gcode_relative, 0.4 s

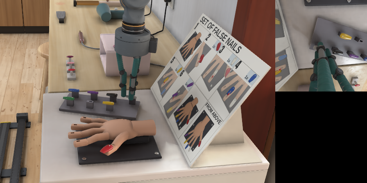R 348 -546 45, 0 0 -100, -65 76 0, 17. Camera -639 -331 574, 86 -21 -46, -21 -98 6

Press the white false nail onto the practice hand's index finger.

G91 G1 X-0.6 Y0.6 Z18.6 A0.0 B0.0 C3.7 S9.0
